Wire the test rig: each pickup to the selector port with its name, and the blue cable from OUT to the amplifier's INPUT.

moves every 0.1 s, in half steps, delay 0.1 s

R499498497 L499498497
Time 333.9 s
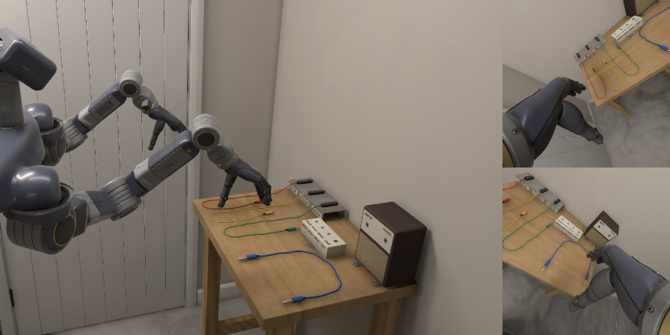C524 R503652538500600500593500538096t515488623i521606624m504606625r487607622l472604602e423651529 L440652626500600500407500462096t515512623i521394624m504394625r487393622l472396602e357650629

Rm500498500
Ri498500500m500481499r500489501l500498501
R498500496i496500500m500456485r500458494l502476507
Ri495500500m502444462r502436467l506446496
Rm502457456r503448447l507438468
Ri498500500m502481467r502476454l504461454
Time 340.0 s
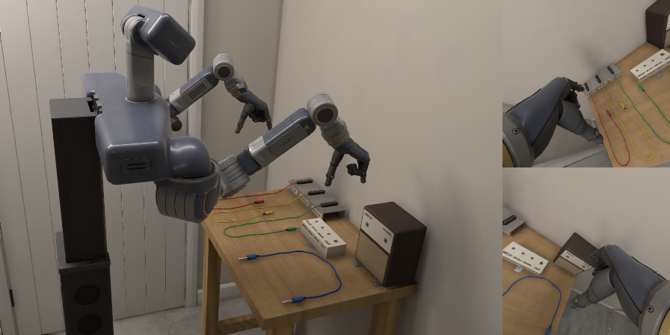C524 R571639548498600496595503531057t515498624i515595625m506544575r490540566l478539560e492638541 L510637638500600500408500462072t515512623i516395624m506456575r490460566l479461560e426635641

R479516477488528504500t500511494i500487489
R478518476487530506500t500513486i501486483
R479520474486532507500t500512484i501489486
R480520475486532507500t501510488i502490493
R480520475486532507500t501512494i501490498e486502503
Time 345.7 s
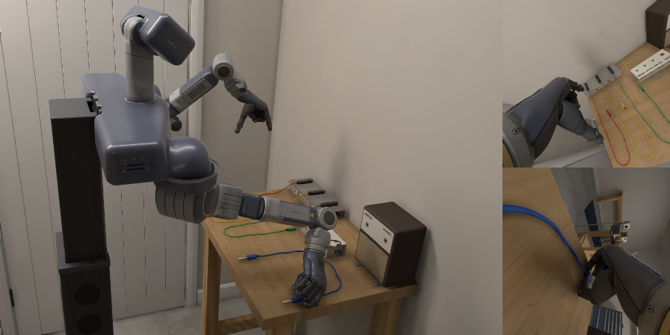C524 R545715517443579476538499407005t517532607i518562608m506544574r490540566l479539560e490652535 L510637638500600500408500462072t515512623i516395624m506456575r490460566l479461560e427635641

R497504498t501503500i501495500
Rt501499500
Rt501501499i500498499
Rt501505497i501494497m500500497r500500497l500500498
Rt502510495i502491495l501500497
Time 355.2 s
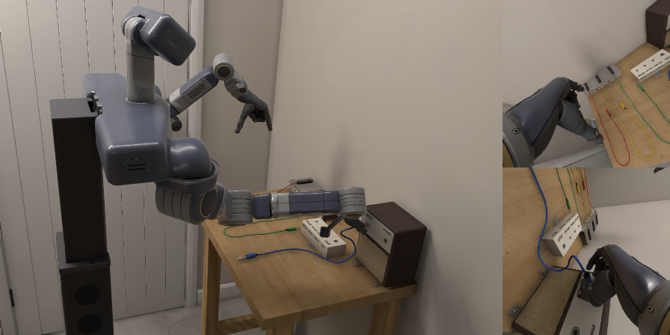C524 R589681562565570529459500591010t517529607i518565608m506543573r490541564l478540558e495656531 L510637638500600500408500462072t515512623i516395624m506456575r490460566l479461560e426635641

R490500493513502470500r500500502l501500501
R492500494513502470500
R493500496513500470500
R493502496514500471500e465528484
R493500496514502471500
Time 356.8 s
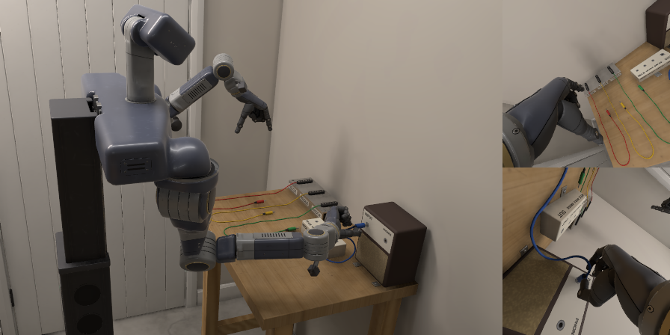C524 R587680561592514538462500592010t517529607i518565608m506543574r490541566l479540559e476678514 L510637638500600500408500462072t515512623i516395624m506456575r490460566l479461560e426635641

Ri500495500e503508488
Ri501495500
Ri501495500
Rt501501500i501494500
Rt500502500i500494500
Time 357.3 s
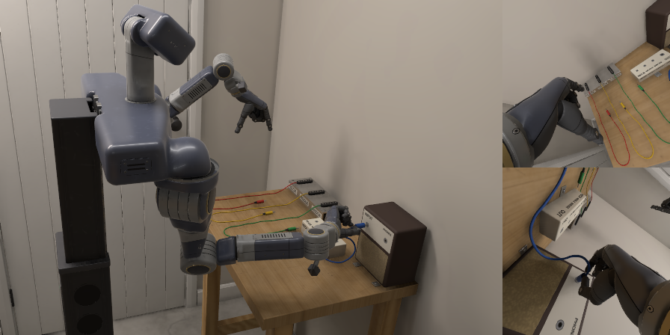C524 R587679561591514538462500592001t517534607i519557608m506543574r490541566l479540559e476679512 L510637638500600500408500462072t515512623i516395624m506456575r490460566l479461560e426635641

Rt500503500i500495500
Rt500503500i501495499
Rt500499499i500498499
Rt501505497i502493496m500500499r500500498
Rt501511493i502488492m500500497r500500497l500500497
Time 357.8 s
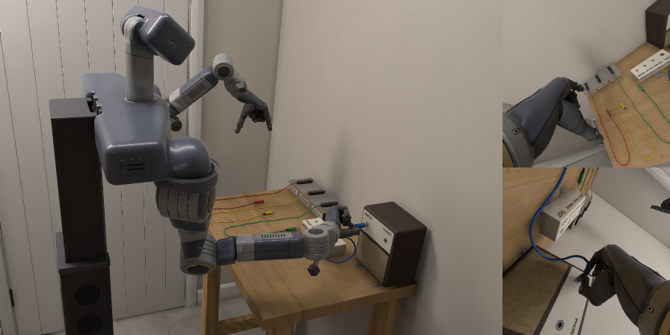C524 R587680561591514538462500592000t518535607i519553609m506543574r490541566l479540559e476679512 L510637638500600500408500462072t515512623i516395624m506456575r490460566l479461560e426635641

Rt502515492i503486490
Ri502486490m500500497r500500497
Rm500500497r500500497l501501498
R501498498m500500497l501501498e503504495
Rt501511494i502489493m500500497r500500497l501501498e505506489
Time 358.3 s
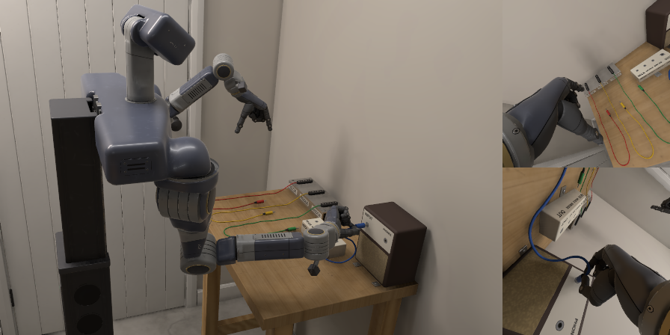C524 R587679562591514538462500592000t518536606i519553609m506543569r490541561l479540555e477679512 L509637638500600500408500462072t515512623i516395624m506456575r490460566l479461560e426635641

R504498498t501509495i502490494m500500497l500500498
Rt501510495i502489493m500500497r500500497l500500498e508506491
R507500500t501512494i502488492m500500497l500500498
R513500502t501513493i502487491m500500497r500501497l500501498e514500497
R521498504t502515492i503486490m500501498
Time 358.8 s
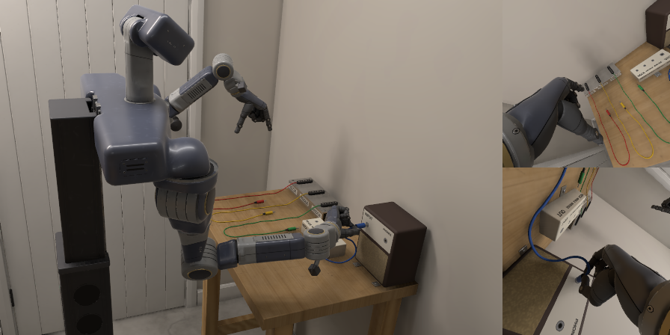C524 R588679562591514538461500592000t518536606i519553608m506543565r490541558l479541552e478681509 L509637638500600500408500462072t515512623i516395624m506456575r490460566l479461560e427635641

R526500505
R532500506m500501499r499501499
R533500505m500501499
R533500505
R536502504e527492506
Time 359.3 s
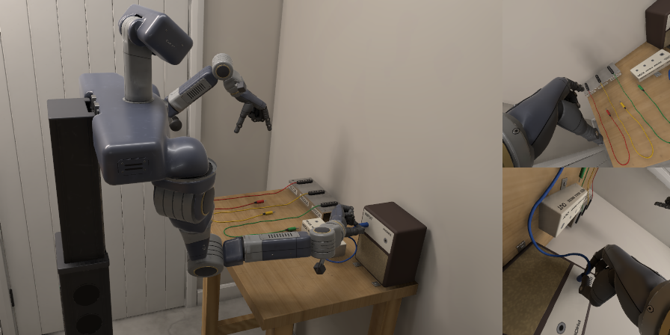C524 R591679563591514539461500592000t518536605i519554607m506545563r490542556l478542551e482679511 L508637638500600500407500462072t515512623i516395624m506456575r490460566l479461560e427635641

R539502506e528494502
R541502508e526494505
hold
Rt501514496i503484494r500501499
hold
hold
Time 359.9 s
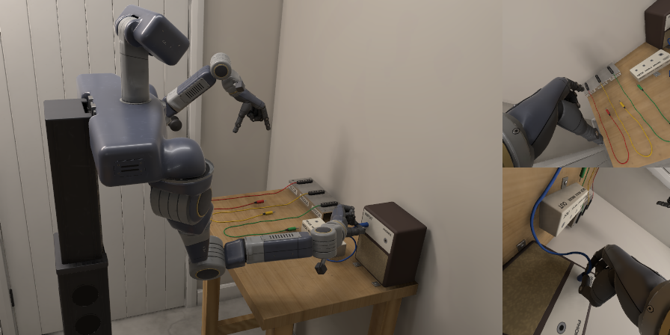C524 R592679563591515539461500592000t518536603i519555606m506545563r490543556l478542551e484680510 L508637637500600500407500462072t515512623i516395624m506456575r490460566l479461560e427635641

R533502505
R525502502
R513502499
R502502497
R496502495
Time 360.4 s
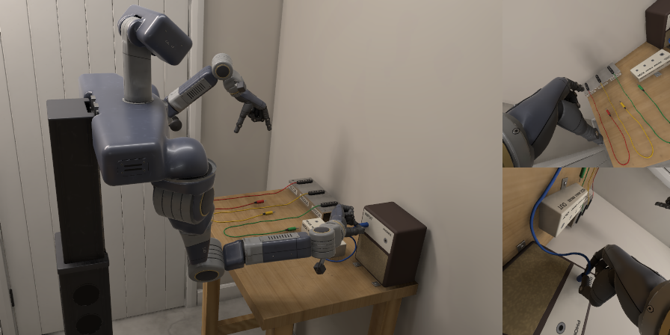C524 R591679563591514538461500592000t518536606i519553608m506545562r490543556l478542551e482681508 L509637638500600500408500462072t515512623i516395624m506456575r490460566l479461560e427635641

R493502493
Rt501514492i503485490
Rt502515491
hold
hold
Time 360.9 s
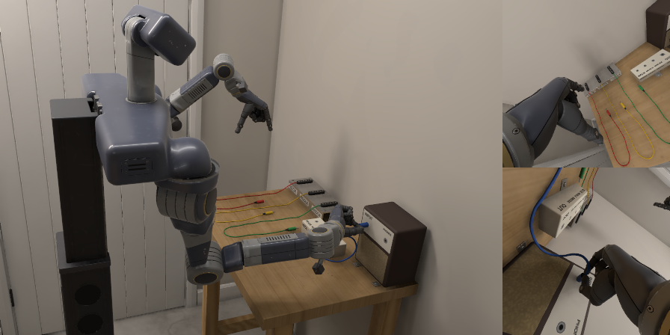C524 R590679563592514538462500592000t518537607i519553609m506545562r490543556l478542551e481682507 L510637638500600500408500462072t515512623i516395624m506456575r490460566l479461560e427635641

R498498496
hold
hold
hold
R498498496
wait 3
Ri503484489 Lt500499500i500501500
R496500495t501512492i502487490m500500501r500500501 L499506490502496501500t500491501i500509501
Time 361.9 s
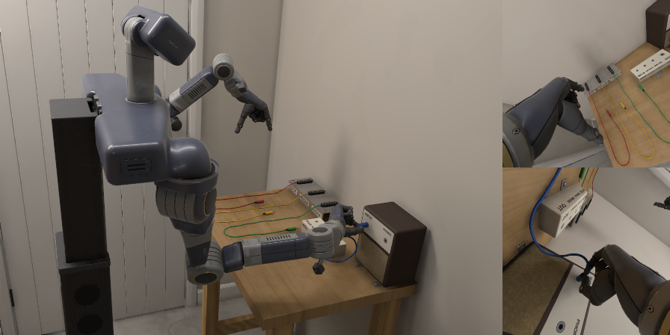C524 R590679563591514538462500592000t518537607i519553609m506545562r490543556l478542551e481682507 L510637638500600500408500462070t515511623i516396624m506456575r490460566l479461560e426635641

R493502496t500503497i500499495m500499505r500499502l501498502 L502516482502490504500t500489501i500511501
Rt500493499i499511498m500499509r500498506l500499505 L506530468503484507500t500486500i499515497
R492500494t500490501i498514499m500500508r500498509l501498507 L509542458503476509500t500488495i500514490
R492492494t500488502i498515501m500498505l500499506 L509550451504470512500t500487487i501515483e526476508
R495482497t500494500i499507500m500499504 L510556449506468513500t500488484i501511486e526450512
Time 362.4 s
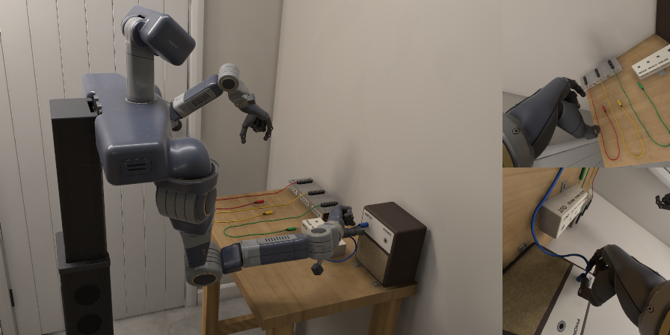C524 R589679562592514538462500592012t517528607i518566608m506544571r490540564l479539558e480682506 L511647630492600501416494446040t515492620i516418615m506456575r490460566l479461560e431634642

R494470498497500505500i500502500m500500503r500500502l500500502 L511558447507468514500t501490487i501510492e540440512
R491460496495500511500i500499500m500501502 L512560446506468513500t501487493i501510498e555442507
R488458490495502518500 L512560448506466513500i500505500e572446500
R487458484497506527500 L512558448506466513500t500495499i500505500e585450491
R487464477499510531500 L511558447504466512500e589458485
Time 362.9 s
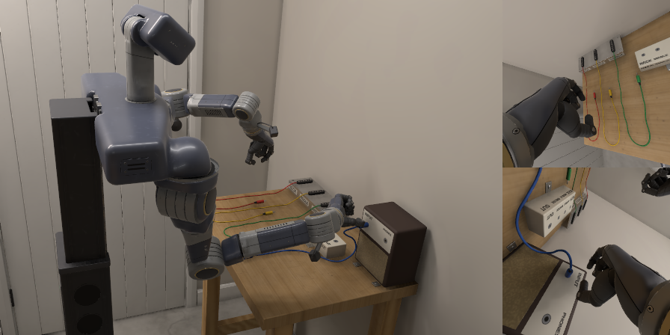C524 R586669560589531534465497594015t518526606i517568608m506544574r490540566l479539560e481679511 L515666615477597502441488420018t516476606i517431608m506456575r490460566l479461560e448618642

R487470470502514530500e506490520 L511558447504466512500t500501500i500502500e591466474
R487476465505518532500e504482527 L509556446506466513500t501500500i500501500e594472466
R490476465506520530500e504476531 L506552447506468513500t501497500e592476458
R490478465507518529500e506476530 L502546446506468513500t500499499i500503499l500500499e586482453
R491478463507518529500 L497540443506466513500t500494498i501507497m500500497r500499498l500500498e578484451
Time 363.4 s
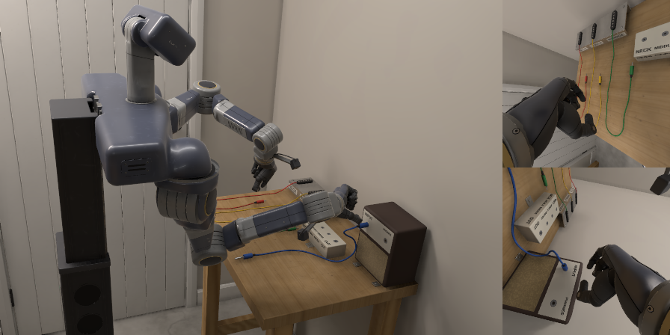C524 R584664552582552523481486597015t518526606i517568608m506544574r490540566l479539560e482674519 L516679602465594499468487406016t517475606i517433608m506456574r490460566l479461560e473611633

R491478463506520530500 L494534441504466512500t500498499i500502499m500500499r500499500l500500499e575488444
R491478463506520530500 L492532440504468512500t500499501i499498501m500500501e565488445
R490478465506520530500 L489532440506468513500i499496502m500500502r500500501e564494439
R491480463506520530500 L490532443506466513500t500501501e557498439
R491480466507518529500 L490532443506466513500i500499500e550496439
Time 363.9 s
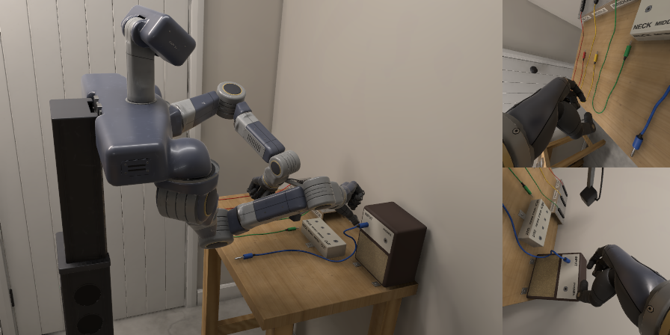C524 R581659541567573513505478597015t518526606i517568608m506544574r490540566l479539560e486665526 L514689586455589491501490401014t517473607i517433608m506456574r490459566l478461559e491608617

R491486463507518529500 L491534441504468512500e543510442
R493486464506520530500 L491530441504468512500e539518444
R491488466506520530500 L490532443506468513500e535530447
R490490465506518530500 L489534447504470512500
R491492463506518530500 L489538452502472511500
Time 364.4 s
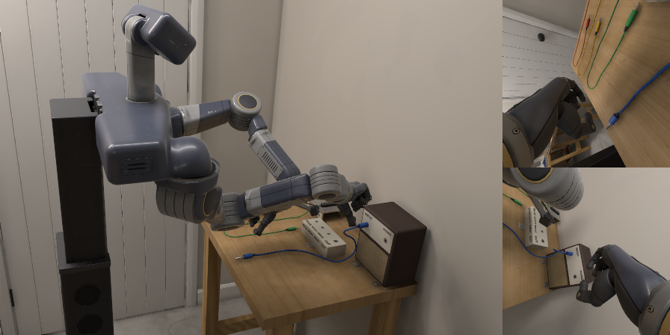C524 R578657532546589508530476593015t518526606i517568608m506544574r490540566l479539560e493656531 L511698570449584480531497405014t517473606i517433608m506456574r490460566l478461559e501614602

R493490464506520530500 L491538463502478508500
R493490464506520528500 L494534477501486506500
R493490464506518528500 L496526488
R491490463506518530500 L498518496e505508489
R491490463506520530500 L498510499501500498500
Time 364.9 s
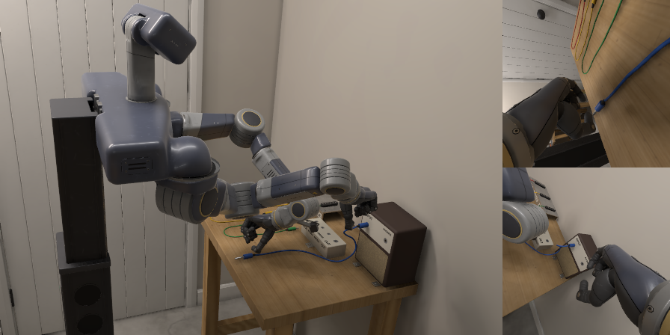C524 R575655521518598508554483582015t518526606i517568608m506544574r490540566l479539560e503648532 L510707564448582475542500409014t517473606i517433608m506456574r490460566l478461559e503623597

R494492462506520530500
R494492462507518529500e540462493
R492492461507518529500e534456499
R491492466506518528500e531456496
R494492470503516524500e527448499
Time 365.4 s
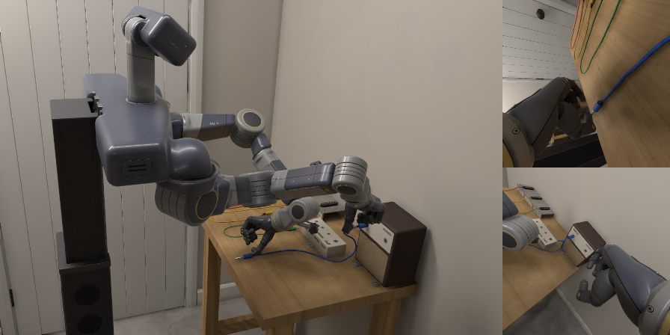C524 R573653511492599514571496571015t518526606i517568608m506544574r490540566l479539560e513637532 L510707564448582476543500409014t517473606i517433608m506456574r490460566l478461559e503622597

R494496477502512518500e518454502
R494496487502506511500e512468500
hold
hold
R497500501500500500500
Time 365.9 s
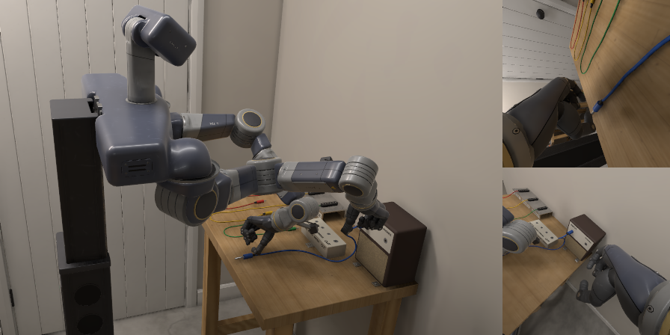C524 R572652508486598516574500568015t518526606i517568608m506544574r490540566l479539560e516630532 L510707564448582476542500409014t517473606i517433608m506456574r490460566l478461559e503623597

hold
R498498499
hold
L497498501
L496498499
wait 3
L497508501
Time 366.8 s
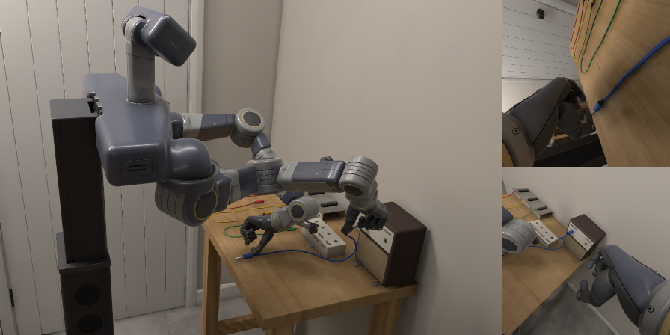C524 R572652508486598516574500568015t518526606i517568608m506544574r490540566l479539560e516630532 L510707564448582476542500409014t517473606i517433608m506456574r490460566l478461559e503622597

L499518502
L499526502
L499530502
L497526501
L500520500500498500500
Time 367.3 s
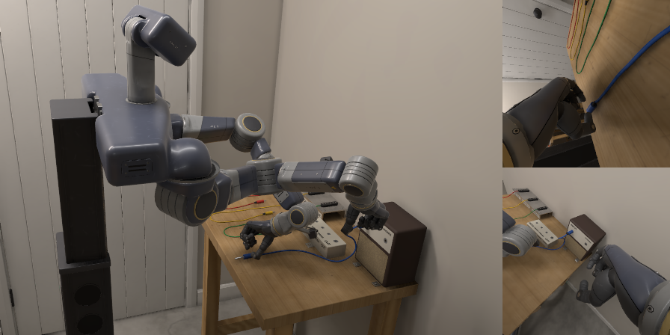C524 R572652508486598516574500568015t518526606i517568608m506544574r490540566l479539560e516630532 L510713564448582476542500409014t517473606i517433608m506456574r490460566l478461559e503627596

L498514499
L498508499
hold
hold
Lt501495500i501505500
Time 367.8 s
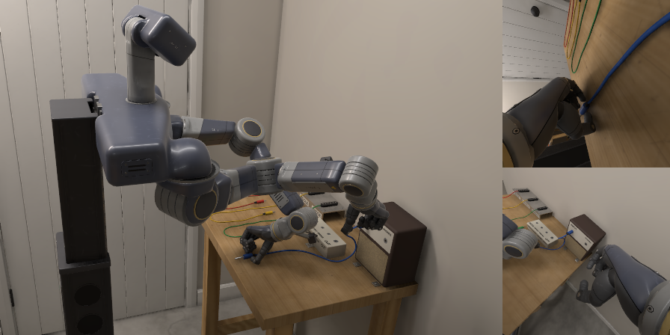C524 R572652508486598516574500568015t518526606i517568608m506544574r490540566l479539560e516630532 L510716564448582475543500410014t517473606i517433607m506456574r490460566l478461559e503629595

hold
hold
Li500505500
hold
Lt500499500i500504500
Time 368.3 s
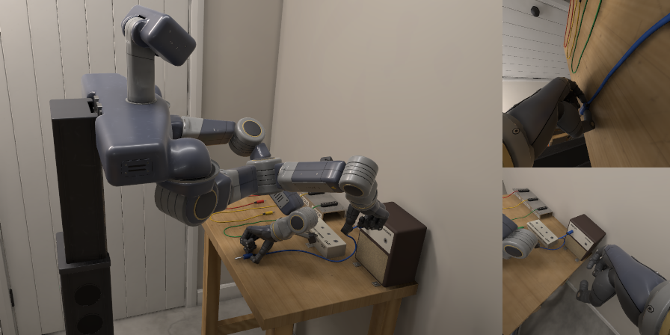C524 R572652508486598516574500568015t518526606i517568608m506544574r490540566l479539560e516630532 L510716564448582475543500410006t517468606i518439607m506456574r490460566l478461559e503629595

Lt500498500i500504500
Lt500497500i500504500
Lt500500499i500501499
Lt501495497i501505497m500500498r500500498l501499499
Lt502491495i502509495m500500497r500500497l501500497
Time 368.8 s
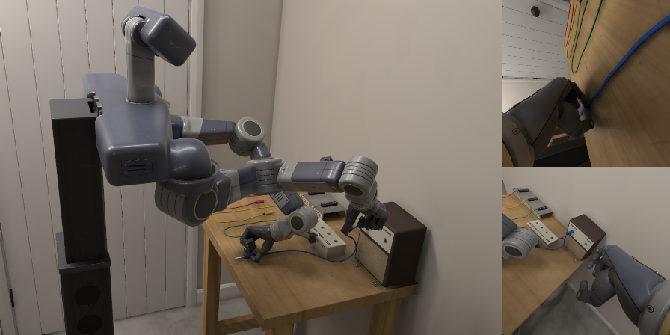C524 R572652508486598516574500568015t518526606i517568608m506544574r490540566l479539560e516630532 L510716564448582475543500410004t517468606i518441607m506456574r490460566l479461559e503629595

Lt501491496i501508496m500500497
Lt500494497i501507497m500500497r500500497l501500497
Lt501493497i502508497m500500497r500500497
Lt501492496i502509495m500500497l501499498
Lt501491496i502510495m500500497r500500497l500500498
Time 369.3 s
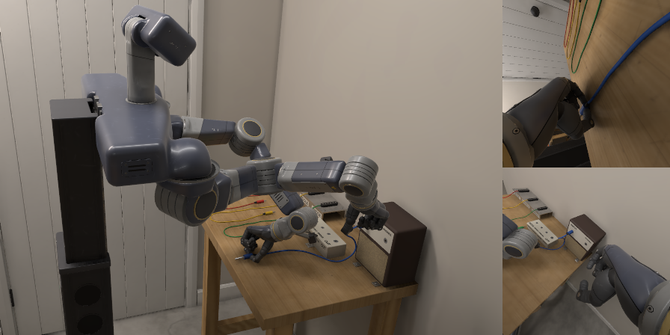C524 R572652508486598516574500568015t518526606i517568608m506544574r490540566l479539560e516630532 L510716564448582475543500410003t518466606i519441607m507456569r490460561l479461555e503629595

Lt501489495i502512494m500500497l500500498
L497496501500502500500t502483491i503517490m500500497r500499497l500500498
L498488499500506500500t503478487i504521486m500500497
L503480502501512498500t503477486i503521485m500500497l500499499
L507470507501518496500t502480489i504519488r499499498l500499499
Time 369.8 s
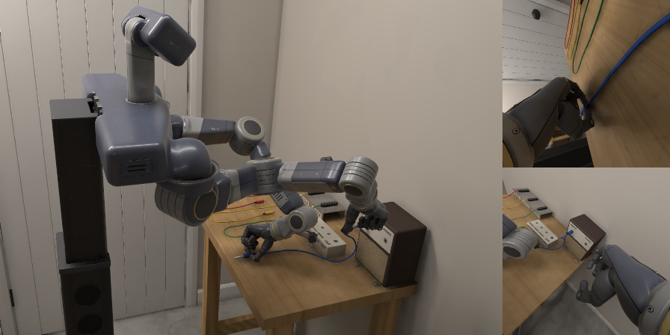C524 R572652508485598516574500568015t518526606i517568608m506544574r490540566l479539560e516630532 L510713565448582478539500408003t518466606i518441608m507456564r490459558l479460552e503627595

L511470512500526493500t501484491i503515491m500499497l500499498e504464501
L518476519502530489500t500489494i502511494r500499498e505462496
L521480523502532487500m500499499r500499499l500499499e503466499
L522484524502534487500r500498499e502464501
L524486525503534485500e498472506
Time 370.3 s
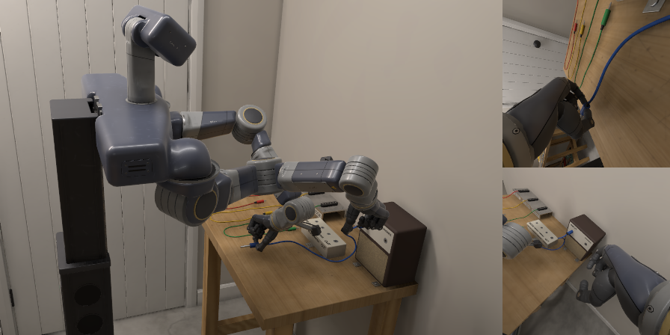C524 R572652508485598516574500568015t518526606i517568608m506544574r490540566l479539560e516631532 L516708571452587493511499401003t518466607i518441608m507455562r490457556l478459550e504617595

L525484524501534484500e496472509
L523484523499532483500e493466514
L525484521498530482500e491466518
L528480519496530481500e487466523
L531480518493528478500e483464525
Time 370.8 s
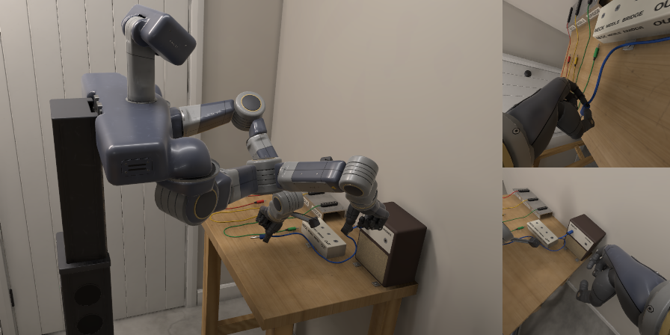C524 R572652508485598516574500568015t518526606i517568608m506544574r490540566l479539560e516630532 L524703577467594505481498402003t518466607i518441608m507455562r490456555l478458550e501608600

L531480518493528478500
L529480517494528477500
L529480517494528477500e475480538
L529482517491528477500e468492548
L532482516490528479500e465494549
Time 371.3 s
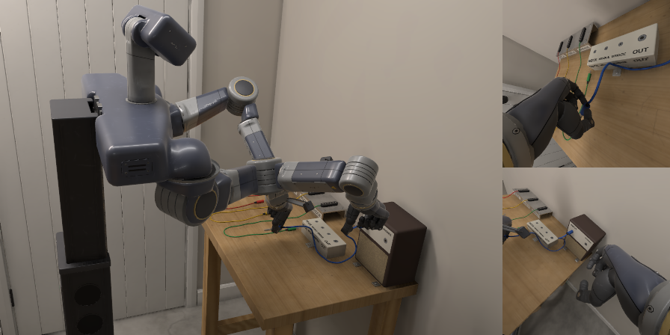C524 R572652508486598516574500568015t518526606i517568608m506544574r490540566l479539560e516630532 L534698582489599503454498411003t518466607i518441608m507455562r490456555l478458550e495601610

L533480515488526478500e466488540
L536480507487524477500
L540480500484522477500
L543480497481522478500
L544480498479520477500t500488493i503513492
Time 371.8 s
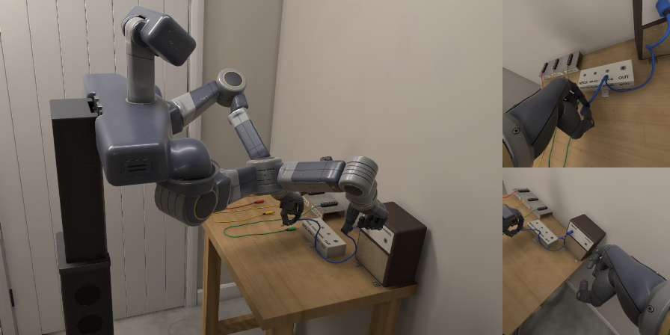C524 R572652508486598516574500568015t518526606i517568608m506544574r490540566l479539560e516630532 L546693583509599490435498424003t518466607i518441608m507455562r490456555l478458550e485598620

L544480495478520478500e466504533
L545480494478520478500e471510529
L547482495477520477500t500485492i503515491e471518529
L547484495477520477500t501483490i504517489
L545486494477518477500t501481489i504519487
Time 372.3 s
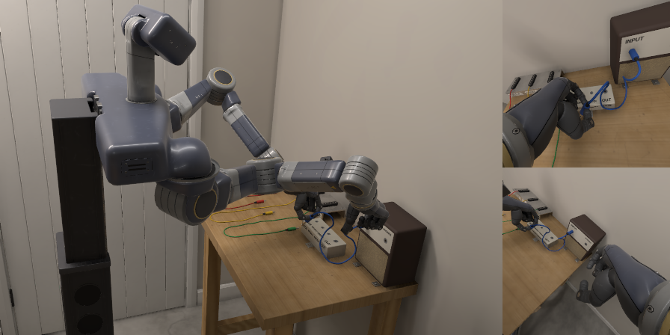C524 R572652508485598516574500568015t518526606i517568608m506544574r490540566l479539560e516630532 L560688581525591466421498439003t517466606i519441608m507455562r490456555l478458550e477602628

L543492493475516479500t502479487i504521485
L543498493473514480500t503477485i505522483
L544502491470512480500
L544506488470510480500
L542508487472508481500
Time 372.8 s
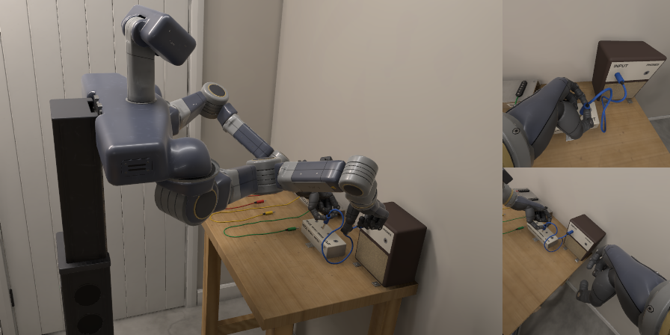C524 R572652509486598516574500568015t518526606i517568608m506544574r490540566l479539560e516630532 L573687578534573440413500450003t517466606i519441608m507455562r490456555l478458550e472618633

L533512490474508485500
L524516492477506487500t503479487i504521485
L513518494485502490500t503481488i504520486
L505514496492500494500t502485492i503516490m500499499r500500499l500499500
L498508499497500498500t501490495i502512493
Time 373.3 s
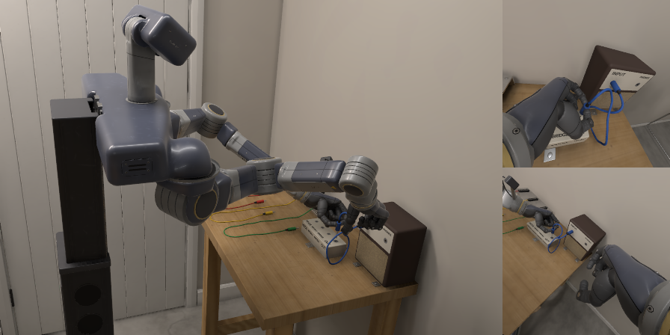C524 R572652509486598515574500568015t518526606i517568608m506544574r490540566l479539560e516630532 L579691576538557427411500454003t517466606i518441608m507455562r490457555l478458550e472632631

hold
L498500499m500500501r499500500
hold
hold
hold
hold
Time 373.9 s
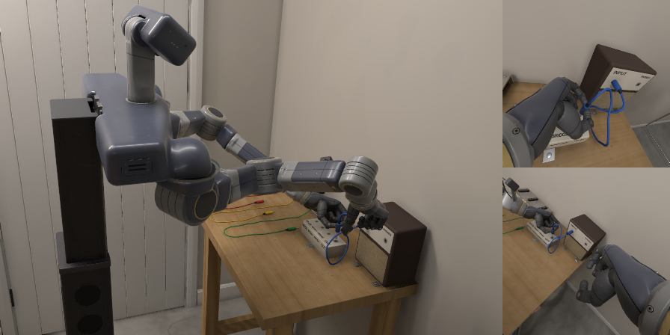C524 R572652509486598516574500568015t518526606i517568608m506544574r490540566l479539560e516630532 L579692576538557427411500454004t517466606i519441608m507454562r489457555l478458550e472632631

L498500499498500499500
L498502499495500497500
L497506501495500497500
L496508499497500498500
L497508498
L498508499
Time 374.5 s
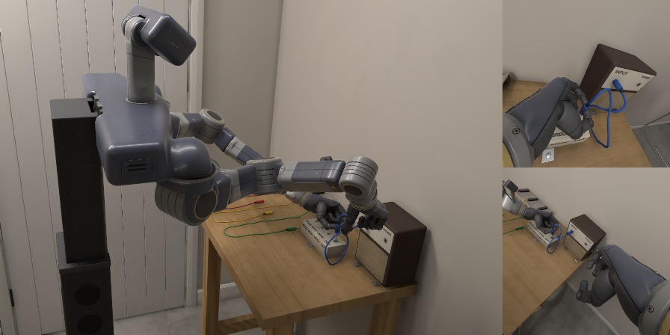C524 R572652509486598515574500568015t518526606i517568608m506544574r490540566l479539560e516630532 L579694576539554425411500454004t517466606i519441608m507454562r489457555l478458550e470636631

L498508499
L499510497
L499510497
L497508498
L497508498
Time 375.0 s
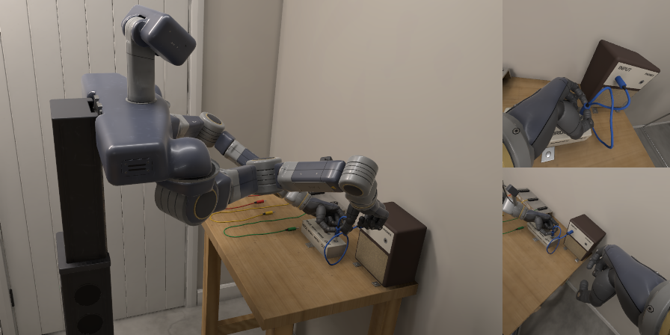C524 R572652509486598516574500568015t518526606i517568608m506544574r490540566l479539560e516630532 L579696576539554425411500454004t517466606i519441608m507454562r489457555l478458550e470638630

L498510499t502487494i503514491r500500501l501501501
L498512499500500500500t502485492i503516489
L498512499t502482490i504518487
Lt502480489i505520486
Lt502478487i505522484
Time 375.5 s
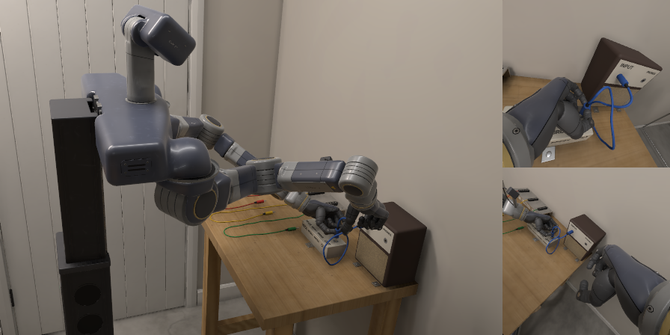C524 R572652508486598516574500568015t518526606i517568608m506544574r490540566l479539560e516630532 L579698577539553425411501454003t518466606i518442608m507454562r489457556l478458551e470640630

Lt502477486i505522482
hold
Lt502482491i504518488
L497500498t500494497i501507496
L497498498t500501500i500499500
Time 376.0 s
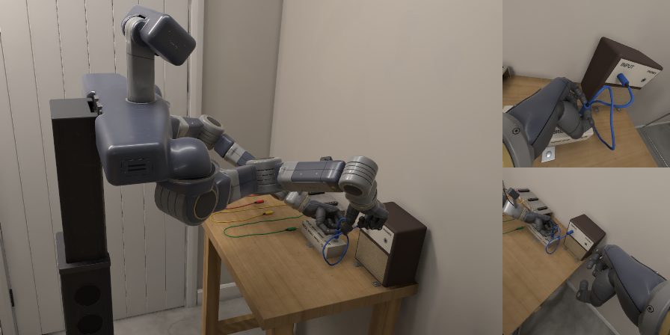C524 R572652508486598516574500568015t518526606i517568608m506544574r490540566l479539560e516630532 L579698577539553425411501454003t518466606i518441608m507454562r489457556l478458551e470640630

L497494498503500502500t500503500i500498500
L498490496508500506500t500504501i500497500
L499488494516500508500t500505500i499496500
L499486497526500512500i499495500m500501505r500502503l500501501
L499488497529500514500t500501500m500501506r500501503l501502505
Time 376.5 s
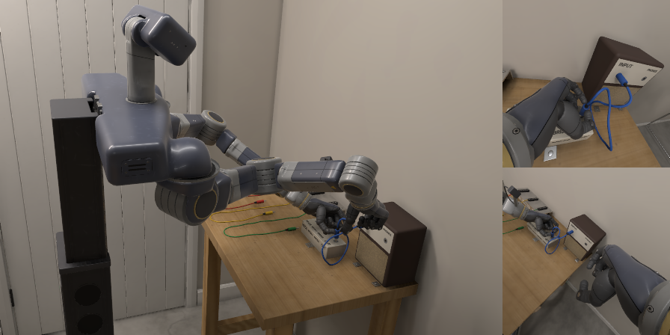C524 R572652509486598515574500568015t518526606i517568608m506544574r490540566l479539560e516630532 L579696576536562430411500454010t518471607i518437608m507454562r489457556l478458551e474630630

L501488496529500514500i500498500m500502508r501502506l500501504
Re500500500 L498490496531500515500m500501507r500501503l500501503e558394459
L498490496529500517500r500500502l500500502e562390443
L499488497531500515500m500500503r500500502e556406434
L499490497531500515500l501500502e546422430
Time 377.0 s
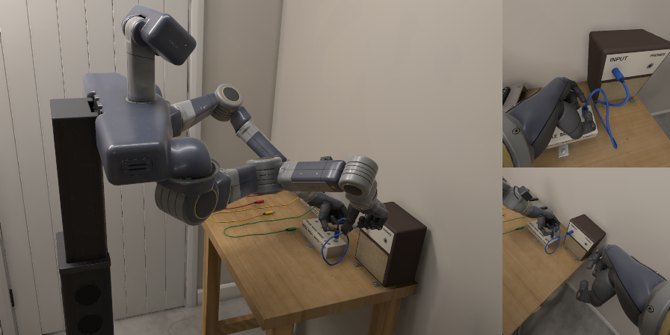C524 R572652508486598515574500568015t518526606i517568608m506544574r490540566l479539560e516630532 L579694577524585453411500454011t518471607i518434608m507456573r490459562l478460556e488605619

L498492499531500515500m500500501r500500502e538436432
L498494499531500515500r500500502l501500502e531460442
L497496498531500515500r500500502e525480454
L497500498528500516500e519496467
L498500496524500514500r500501501l500500501e514508478
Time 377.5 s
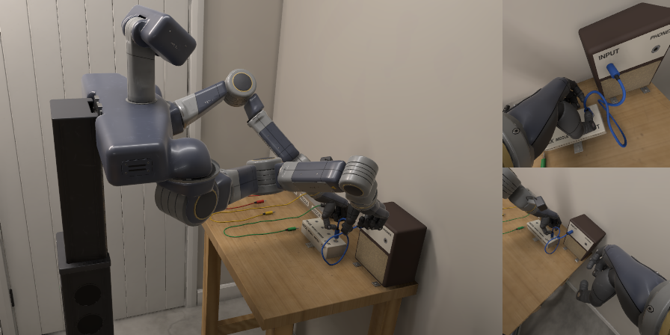C524 R572652508486598516574500568015t518526606i517568608m506544574r490540566l479539560e516630532 L579694578512597477411500454011t518471607i518434608m507456574r490459565l479460559e495595605

L497500498518500509500r500501501
L496498499509500504500
hold
hold
L498500499
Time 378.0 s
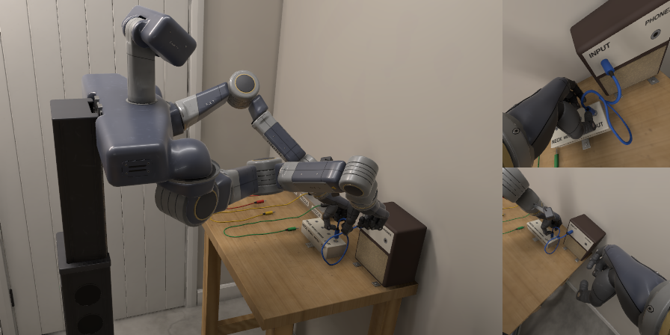C524 R572652508486598516574500568015t518526606i517568608m506544574r490540566l479539560e516630532 L578694578507599488411500454011t518471607i518434608m507456574r490460566l478460559e497595603

Lt499496500i500505500
L498500499t500495500i501506500e499512509
L497500501e498516513
L495502504i501506500e498518513
L497504505t500499500i501506500e498520513
